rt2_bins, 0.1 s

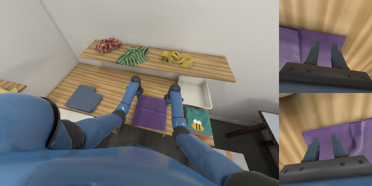R 574 -122 839, -1 5 -100, -100 0 1, 36. L 586 137 844, 0 -14 -99, 100 0 0, 34. Base. Camera 101 18 1616, 56 14 -82, 24 -97 0

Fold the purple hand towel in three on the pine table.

0 136 128 125 124 128 128 158 134 127 124 132 128 128 163 128 128 128
